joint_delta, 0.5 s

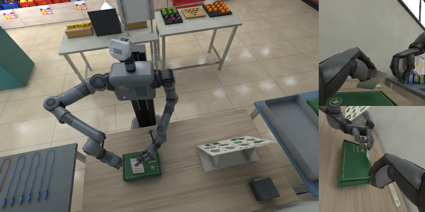R joints 63 75 -71 121 87 -42 -4, 535 -120 964, 0 1 -100, 47 88 1, 5, tips 17 36 124, 24 57 124, 6 58 125, -14 58 121. L joints -12 12 -19 120 89 -15 -31, 527 17 964, 46 -85 -25, -72 -20 -67, 0, tips 17 -39 124, 24 -51 124, 6 -53 125, -14 -42 57. Torso joints 674. Base. Camera 793 172 1975, -55 -1 -83, 4 100 -4

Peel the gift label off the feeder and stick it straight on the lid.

R501500500501499500502499t500499500i500500500m500500500r500500500 L447469509467710511287500t501490497i499508496m500503498r500501500 B500500500
